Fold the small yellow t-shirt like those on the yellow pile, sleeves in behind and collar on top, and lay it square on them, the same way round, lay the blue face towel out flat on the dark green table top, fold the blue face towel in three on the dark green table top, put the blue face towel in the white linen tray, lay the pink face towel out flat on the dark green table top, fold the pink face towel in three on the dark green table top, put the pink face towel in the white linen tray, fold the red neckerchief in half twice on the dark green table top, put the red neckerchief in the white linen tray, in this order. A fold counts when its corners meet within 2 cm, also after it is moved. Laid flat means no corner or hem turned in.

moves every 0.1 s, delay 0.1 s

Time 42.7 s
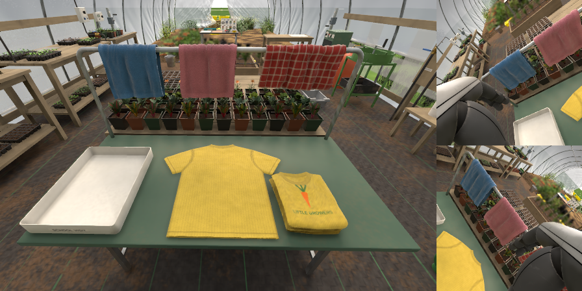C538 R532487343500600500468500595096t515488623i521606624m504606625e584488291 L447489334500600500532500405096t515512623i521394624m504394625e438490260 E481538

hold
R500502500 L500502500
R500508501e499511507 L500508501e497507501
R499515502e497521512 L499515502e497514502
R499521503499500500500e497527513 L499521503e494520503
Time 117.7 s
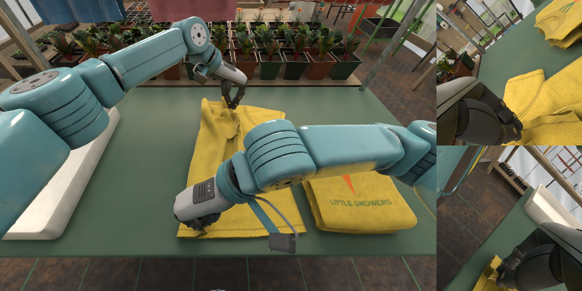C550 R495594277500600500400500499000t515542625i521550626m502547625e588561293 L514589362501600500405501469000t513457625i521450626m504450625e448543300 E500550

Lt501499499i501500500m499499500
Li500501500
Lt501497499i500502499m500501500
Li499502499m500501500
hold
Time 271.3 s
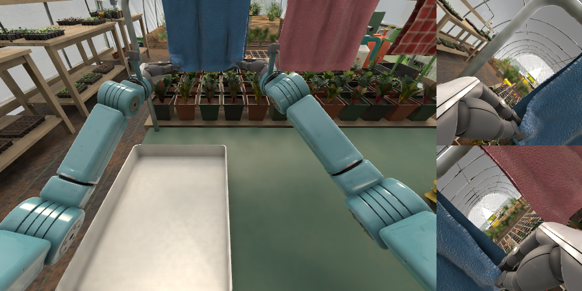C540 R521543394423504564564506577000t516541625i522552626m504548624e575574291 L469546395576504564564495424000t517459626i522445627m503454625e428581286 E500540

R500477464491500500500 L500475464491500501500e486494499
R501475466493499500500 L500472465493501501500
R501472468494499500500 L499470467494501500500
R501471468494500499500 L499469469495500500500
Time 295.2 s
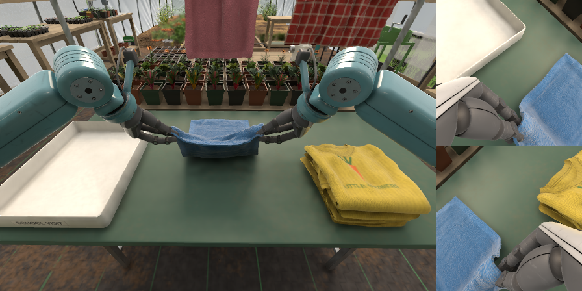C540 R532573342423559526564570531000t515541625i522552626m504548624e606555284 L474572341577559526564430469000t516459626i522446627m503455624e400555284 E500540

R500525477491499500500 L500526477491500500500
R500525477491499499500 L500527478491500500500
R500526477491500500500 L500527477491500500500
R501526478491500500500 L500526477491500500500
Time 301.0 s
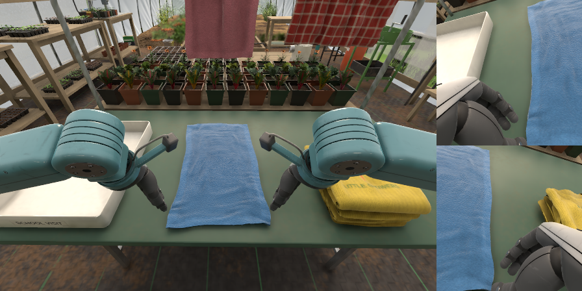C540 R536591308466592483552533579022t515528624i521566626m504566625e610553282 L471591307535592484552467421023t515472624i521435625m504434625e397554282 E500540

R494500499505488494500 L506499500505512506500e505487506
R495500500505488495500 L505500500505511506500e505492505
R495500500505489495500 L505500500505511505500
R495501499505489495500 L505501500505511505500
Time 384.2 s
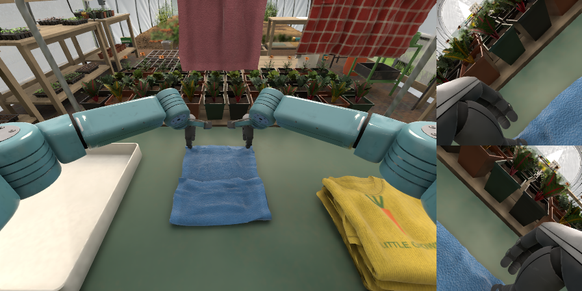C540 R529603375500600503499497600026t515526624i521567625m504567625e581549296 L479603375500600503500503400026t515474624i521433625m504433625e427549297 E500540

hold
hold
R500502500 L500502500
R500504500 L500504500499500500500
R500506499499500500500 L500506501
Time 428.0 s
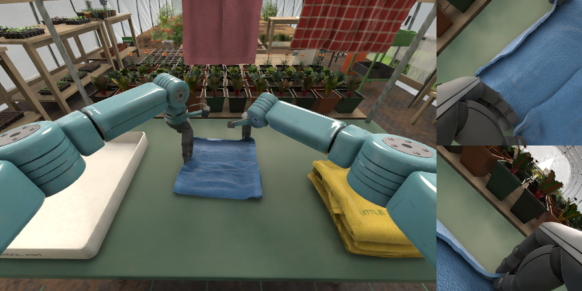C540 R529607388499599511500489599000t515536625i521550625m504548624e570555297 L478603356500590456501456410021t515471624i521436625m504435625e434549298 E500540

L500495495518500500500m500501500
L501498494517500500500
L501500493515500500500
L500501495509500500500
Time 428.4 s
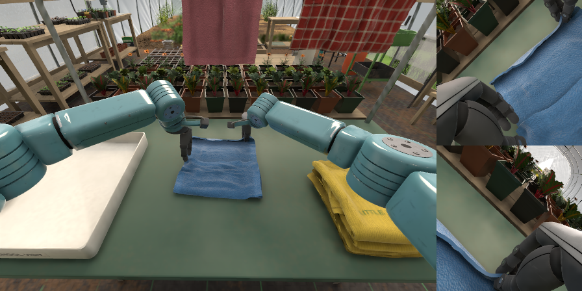C540 R529607388499599511500489599000t515536625i521550625m504548624e570555297 L478601356500598481501481402019t515470624i521436625m504436625e420550295 E500540

hold
hold
L501500500500500500500
hold
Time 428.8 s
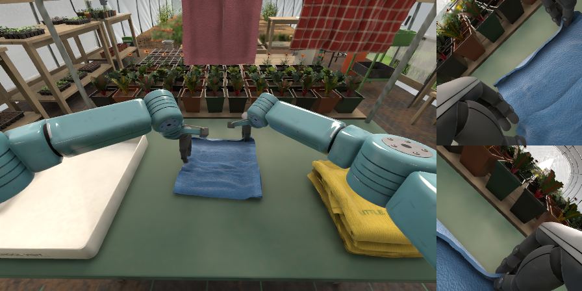C540 R529607388499599511500489599000t515536625i521550625m504548624e570555297 L478601355500599489501489401019t515470624i521436625m504436625e417550294 E500540

hold
L500502498
L500505496500501500500
L500507497
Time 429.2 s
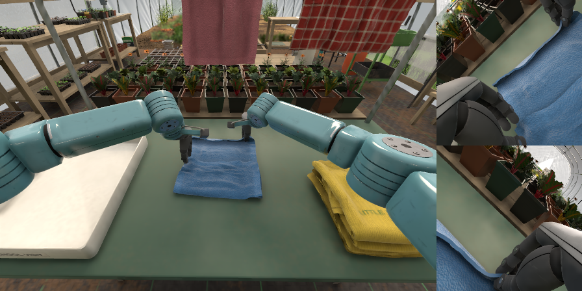C540 R529607388499599511500489599000t515536625i521550625m504548624e570555297 L478602354500599489501489401019t515470624i521436625m504436625e417551294 E500540

L500507498
L500507499
L500507500
L500505500
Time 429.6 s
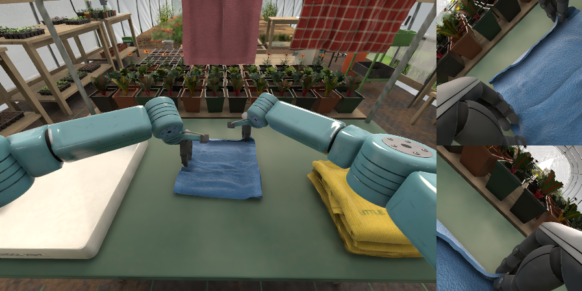C540 R529607388499599511500489599000t515536625i521550625m504548624e570555297 L478605354500599490500490401019t515470624i521436625m504436625e417552293 E500540

hold
hold
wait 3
L500502500
L500505500
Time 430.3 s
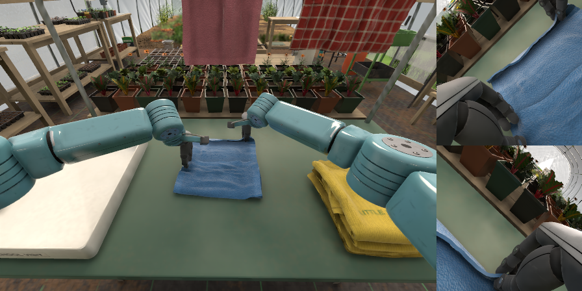C540 R529607388499599511500489599000t515536625i521550625m504548624e570555297 L478606354500599490500490401019t515470624i521436625m504436625e417553293 E500540

L500507499
L500506499
L500504499
L500503500
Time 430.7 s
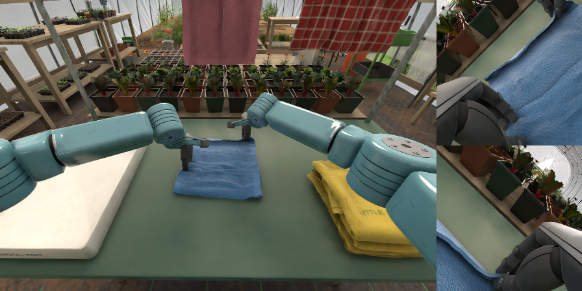C540 R529607388499599511500489599000t515536625i521550625m504548624e570555297 L478608353500599490500490401019t515470624i521436625m504436625e417554293 E500540

hold
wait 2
Lm500500501
L500497500t500506500i500494500m500494501
L500492500i500492500m500492500
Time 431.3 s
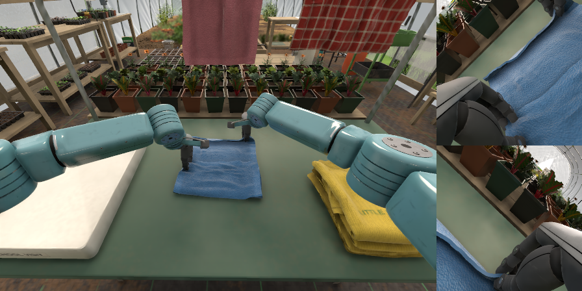C540 R529607388499599511500489599000t515536625i521550625m504548624e570555297 L478608353500599490500490401019t515470624i521437625m504436625e417554293 E500540

L500487501i500492500m500492500
L500481503502500500500i500497500m500498500
L501480508503500500500i500501500m500501500
L501485516504500500500
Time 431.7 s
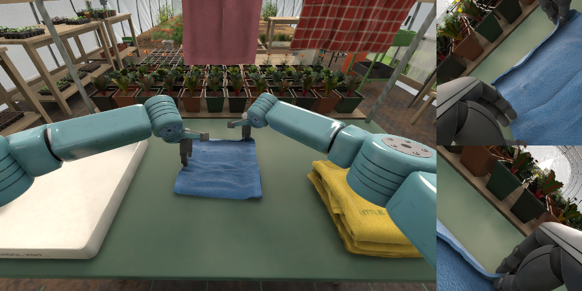C540 R529607388499599511500489599000t515536625i521550625m504548624e570555297 L478602354500600491500491400032t515476624i521429625m504429625e417552293 E500540

L501490521504500500500
L501492523504500500500
L501494524504500500500
L502497524504500500500
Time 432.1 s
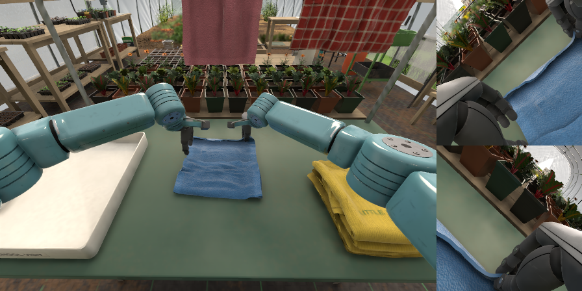C540 R529607388500599511500489599000t515536625i521550625m504548624e570555297 L479598363500600497500497400030t515476624i521431625m504430625e420550295 E500540

L501499524504500500500
L501499524504500500500e515497504
L501500524503500500500e517497504
L501500525503500500500e518499504
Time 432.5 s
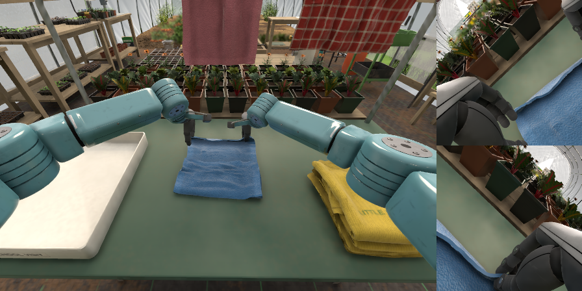C540 R529607388500599511500489599000t515536625i521550625m504548624e570555297 L479597374500600502500502400030t515476624i521431625m504430625e426550297 E500540

L501502524503500500500e519501503
L500502522503500500500
L500503517
L500506512502500500500
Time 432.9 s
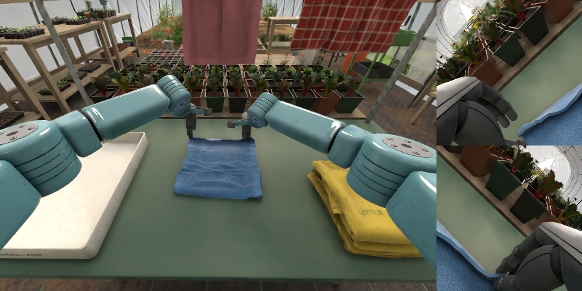C540 R529607388499599511500489599000t515536625i521550625m504548624e570555298 L480598384500600505500505400030t515476624i521431625m504430625e435549298 E500540

L500505507
hold
hold
hold
hold
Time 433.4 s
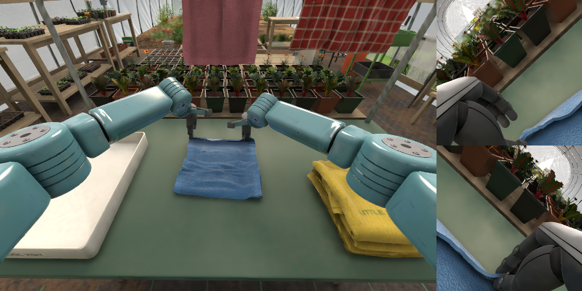C540 R529607388499599511500489599000t515536625i521550625m504548624e570555297 L480599387500600507500507400030t515476624i521431625m504430625e438550298 E500540

L500501503
L500503506
L501506508499500500500
L501509507
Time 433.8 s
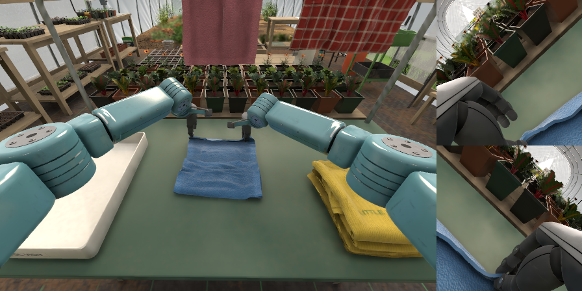C540 R529607388500599511500489599000t515536625i521550625m504548624e570555297 L479600388500600506500506400030t515476624i521431625m504430625e440551298 E500540

L500512504
L500513502
L499513501
L500512501
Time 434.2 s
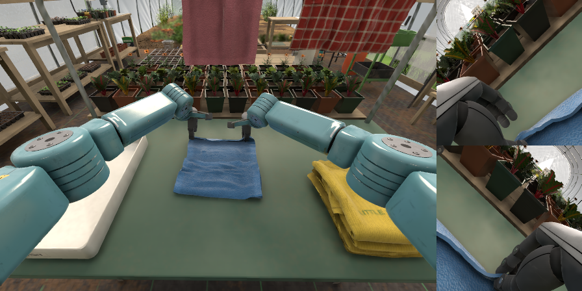C540 R529607388500599511500489599000t515536625i521550625m504548624e570555297 L480605390500600506500506400030t515476624i521431625m504430625e445552298 E500540

L500509501
L500506500
L500503500
hold
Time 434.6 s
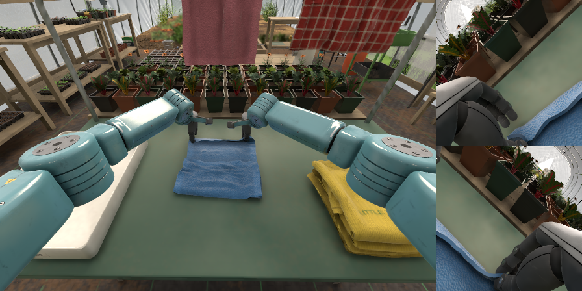C540 R529607388499599511500489599000t515536625i521550625m504548624e570555297 L480609390500600506500506400030t515476624i521431625m504430625e447554298 E500540

hold
L500500501t500498500i500502500m500503500
Lt500496500i500504500m500505500
L500500501t500496500i500504500m500505500
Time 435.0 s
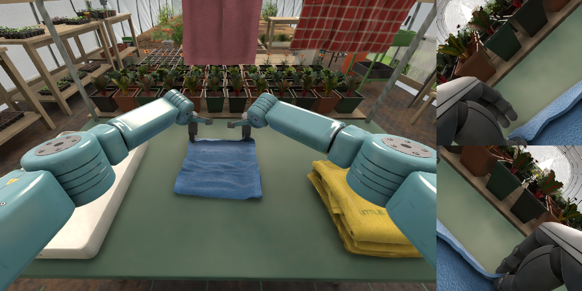C540 R529607388499599511500489599000t515536625i521550625m504548624e570555297 L480609390500600506500506400028t515475624i521432625m504432625e447555298 E500540

Lt500496500i500504500m500505500
Lt500496500i500504500m500505500
Lt500496500i500504500m500505500
Lt500496500i500504500m500505500
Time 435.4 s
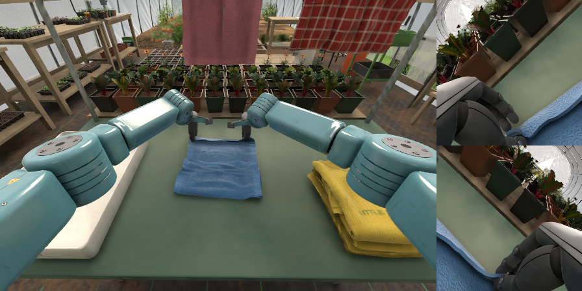C540 R529607388499599511500489599000t515536625i521550625m504548624e570555297 L480609390500600506500506400018t515470624i521437625m504438625e448554298 E500540

Lt500496500i500504500m500505500
Lt500496500i500505500m500505500
Lt500496500i500505500m500505500
Lt500496500i500505500m500505500
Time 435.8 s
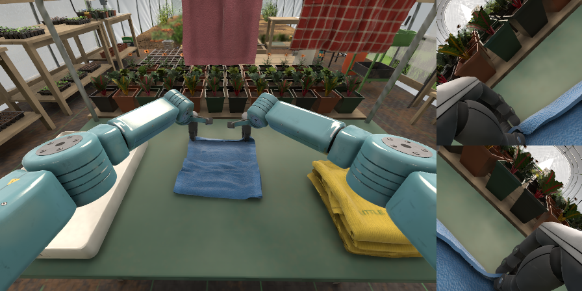C540 R529607388499599511500489599000t515536625i521550625m504548624e570555297 L480609390500600506500506400008t515466624i521442625m504444626e448554298 E500540

Lt500496500i500505500m500506500
Lt500495500i500506500m500506500
Lt500493499i500506499m500507499
Lt500497499i500507498
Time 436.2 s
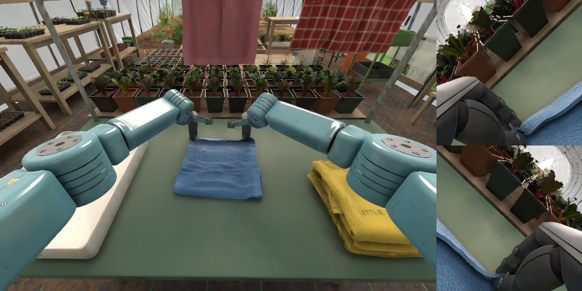C540 R529607388499599511500489599000t515536625i521550625m504548624e570555297 L480609390500600506500506400003t515465625i521446626m504449627e448554298 E500540

Lt501488496i499508497m500506497
Lt502475491i498515494m501509495
R500499500 L500500500t504464484i497521490m502512492
R500495500 L500495499t505463483i498522489m502513492
R500489499 L500488498501500500500i498522489
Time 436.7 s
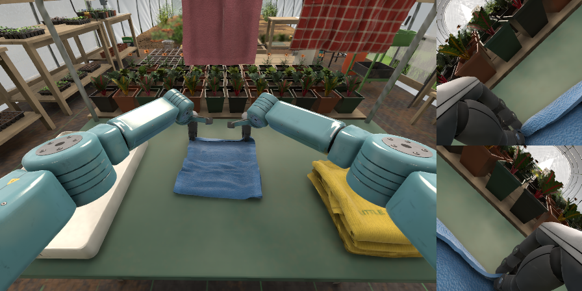C540 R529607388499599511500489599000t515536625i521550625m504548624e570555297 L480608390500600506500506400000t515464625i521449626m502451626e448554298 E500540

R500483496 L500481496502500500500
R499478493501500499500 L500476493502500500500
R500477490502500499500 L500475490502500500500
R500478487503500500500 L499477487e476488500
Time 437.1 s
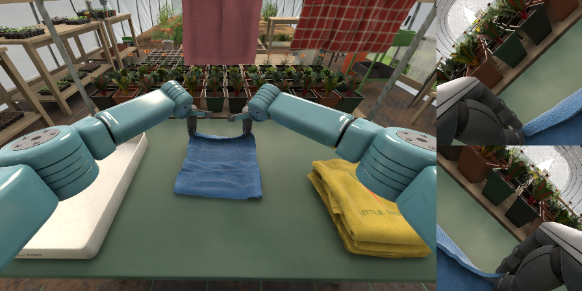C540 R529599386500599512500488599000t515536625i521550625m504548624e573552298 L480600388500600508500508400000t515463625i521449626m503451626e441552298 E500540

R500480486503500500500 L499480486501500500500e478488499
R500482486502500500500 L499483486
R499487488501500500500 L499487489
R500491492501500500500 L499492492500500500500
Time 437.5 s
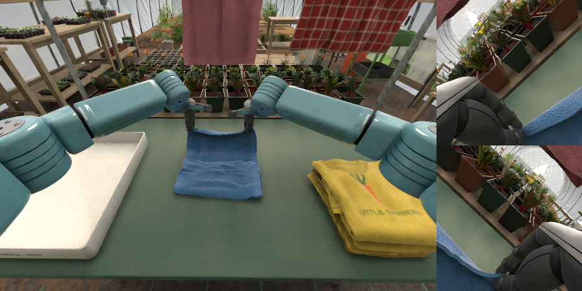C540 R529591380500599516500484599000t515536625i521550625m504548624e581549297 L479591382500599510500510401000t515463625i521449626m503451626e432547298 E500540

R500496496 L500496496
hold
hold
R500500500
hold
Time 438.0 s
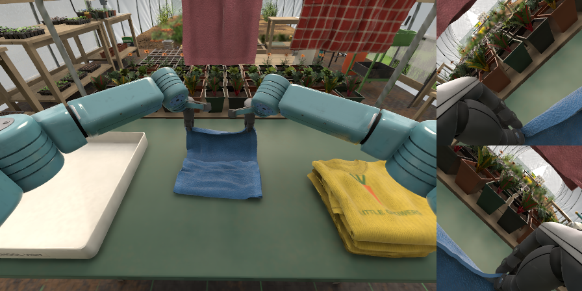C540 R529589378500599517500483599000t515536625i521550625m504548624e583548296 L479590381500599510500510401000t515463625i521449626m503451626e429547297 E500540

R500499499 L500499499
R500497494501500500500 L500496494
R500493487502500500500 L500492488
R500490479503499500500e517494495 L499489481500499500500
R500490474504499500500 L499489475
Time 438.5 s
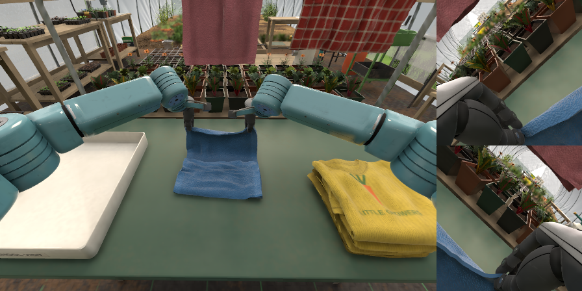C540 R529588375500598518500482598000t515536625i521550625m504548624e585548295 L479588378500599510500510401000t515463625i521449626m503451626e427546297 E500540

R499493470504499500500 L499492472500499500500
R499496469504499500500 L499495472
R499499469503499500500 L499499472e483497494
R499503469503499499500 L499502471499499500500
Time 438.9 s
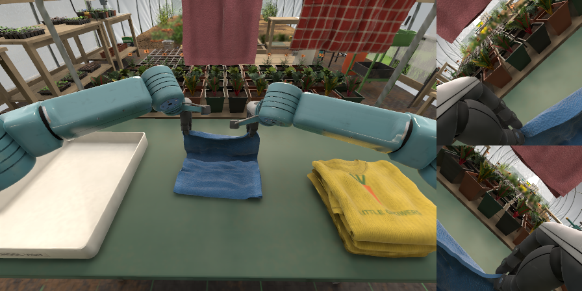C540 R529585364500597525498475597000t515537625i521550625m504548624e594547292 L479585367500599511502511401000t515463625i521449626m503451626e419545295 E500540

R499505469503499499500 L499504471
R500506470503500500500e510503495 L498506472499499500500
R499507470503500500500e509503495 L498507473
R499509470503499499500e507506495 L499510474500499500500
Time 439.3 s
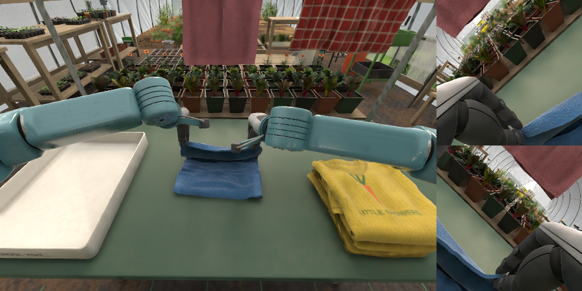C540 R528586350500595530497470595000t515537625i521550625m504548624e599549289 L478586355500599511503511401000t515463625i521449626m503451626e413545292 E500540

R499513472503499499500e506509496 L499513475
R499518474503499500500e505512496 L499516477499499500500
R499521476503499500500 L499520480
R499521478504499499500 L500521481499499500500
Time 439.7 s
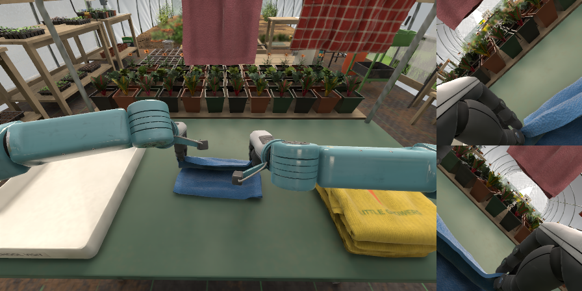C540 R528591338500594535496465594000t515537625i521550625m504548624e602553287 L478591344500599511504511401000t515463625i521449626m503451626e409548290 E500540

R499522481503499499500 L499522483499498500500
R499521484502499499500 L499522487e498509498
R499517489502499499500 L500519491499499500500
R499512493502499500500 L500513495
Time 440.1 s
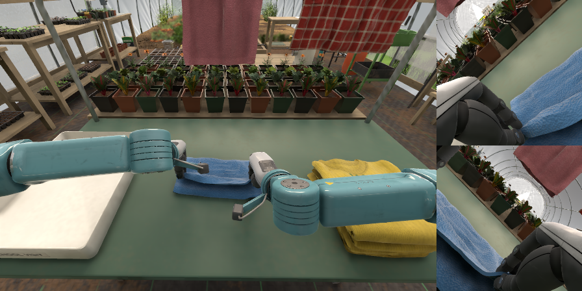C540 R528600330500592539494461592000t515537625i521550625m504548624e602560286 L477601337500600510506510401000t515463625i521449626m503451626e407553289 E500540

R500507497 L500507498499500500500
hold
hold
R500500500
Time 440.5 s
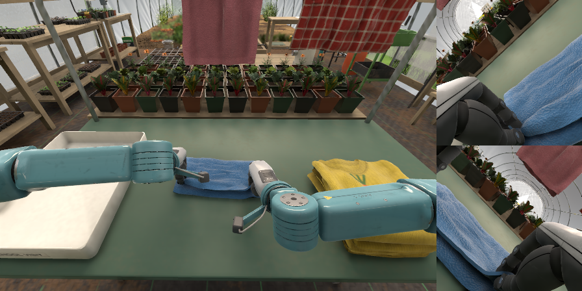C540 R527604328500591541493459591000t515537625i521550625m504548624e603562285 L477604335500600509507509401000t515463625i521449626m503451626e407554289 E500540

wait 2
R500500499 L500500498501500500500
R500500498499500500500 L499500497502499500500
R500501497498500500500 L499501497502499500500
R500501497498500499500 L499501497502500499500
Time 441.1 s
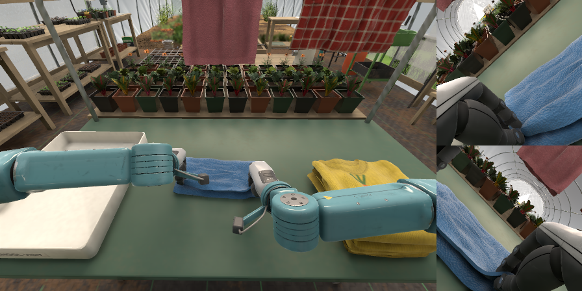C540 R527604328500592540493460592000t515537625i521550625m504548624e603562285 L477604334500599511507511401000t515463625i521449626m503451626e407555289 E500540

R500501497498500499500 L499501496502500499500
R500500498 L499501496502500500500
hold
hold
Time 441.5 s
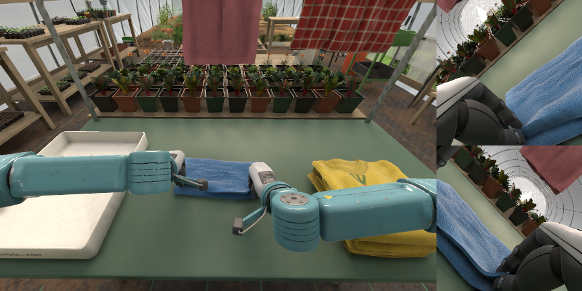C540 R527604327501593538493462592000t515537625i521550625m504548624e602562285 L477604333500599513507513401000t515463625i521449626m503451626e406556288 E500540

hold
R500500499498500501500t504531486i497480490m501494496 L501500500501500500500t504468485i498519490m502510494
R500500499497499501500t502516493i499495497m501503499e502494500 Lt502484493i499505496m501499497
R501500500493499500500t500498499i500510500m500512501 L500500499499500500500t501502499i500490500m501487500
R501500501488500500500t499491499i499511499m500513500 L500499499498500500500t500510500i500487500m502485500
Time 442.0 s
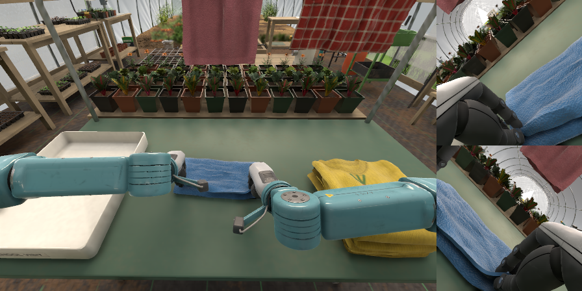C540 R527604326500593536493464593000t516537625i522550626m504550624e603561285 L477605333500599514507514401000t515463625i521447626m502450626e406556288 E500540

R500500499486500500500t500488500i499516499m500516501 L500498498498500500500t500512500i500486500m502485500
R499499497486500500500t500491501i500511500m500509501 L500498496498500500500i500492500m501492500
R500499494488500500500i500506501m500504501 L500499492497500500500t500503500i500497500m500497500
R501499492490500500500t500499500i500500501 L501499490i500501500m500501500
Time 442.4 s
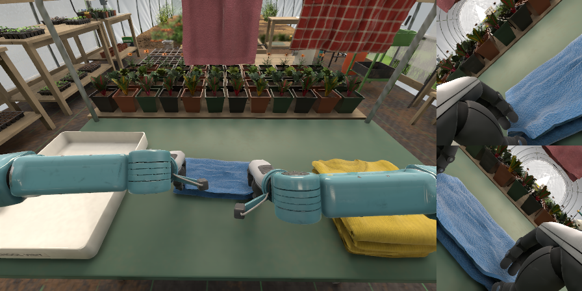C540 R527604325500598518493482598024t515527624i521566625m504567625e603558286 L477604332500599511507511401025t515473624i521433625m504433625e406555288 E500540

R501499491494500500500t500501500 L501499489499500500500
R501498490i500499500 L500499488
R501496490502500500500 L500497488501500500500
R501494490504500500500 L501495489503500500500
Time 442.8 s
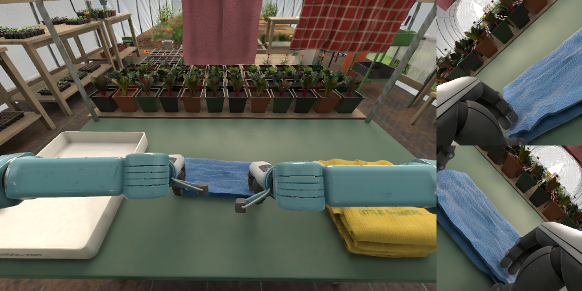C540 R528604321500600508492492599024t515527624i521566626m504567625e603557286 L477604327500600509507509401024t515473624i521434625m504434625e406556288 E500540

R500493492505500500500e501496500 L501493491505500500500
R500492495504500500500 L500493494505500500500
R500494498503500500500 L500495497
hold
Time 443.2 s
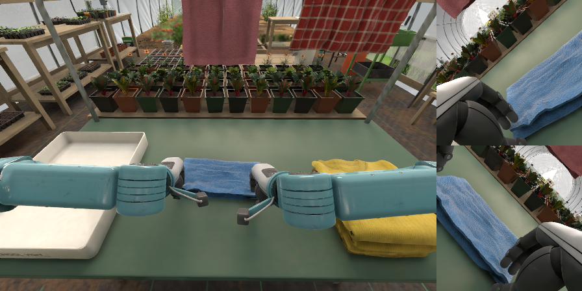C540 R528601318500599514492486599024t515527625i521566626m504567625e604556286 L478601324501599516507516401024t515473624i521434625m504434625e405556288 E500540

hold
hold
R500501503500502500500t500498500i500502500m500502500 L502500503500502501500t500503500i500497500m500497500
R499502507500504501500t500494500i500506500m500506500 L504501506500504501500t500506500i500494500m500494500
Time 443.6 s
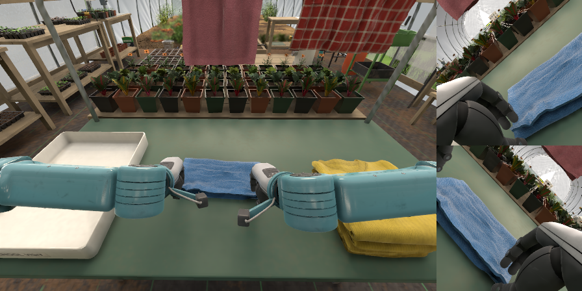C540 R528601318500599516493484599024t515527625i521566626m504567625e604556286 L478601324500599516507516402024t515473624i521434625m504434625e405556288 E500540

R499503511500506501500 L506503509500506501500e502496502
R499503513501508501500 L507504511501507502500
R500505511501509501500 L505505510501508502500
R500507509501508501500 L504507507501508501500
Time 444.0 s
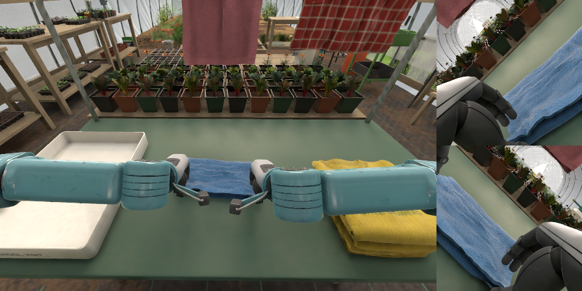C540 R528602323500599516503484599035t515522625i521572626m504572625e601557287 L480602327499599517497517401035t515478624i521428625m504428625e406554288 E500540

R500510506501505500500 L502509505501505501500
R499512503 L500511503
R500510501 L500510502
R500506501 L500507501
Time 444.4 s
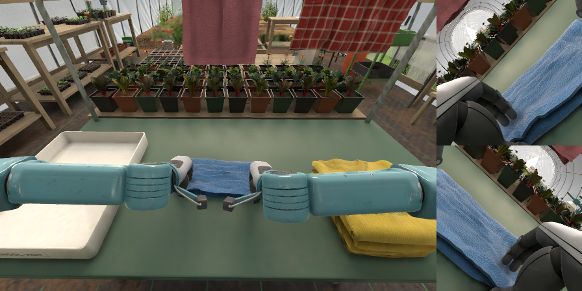C540 R528606325500599517509483598035t515522625i521572626m504573625e599560288 L481606330499598518491517402036t515479624i521428625m504428625e406556288 E500540

R500503500
hold
hold
hold
R500502500 L500501500
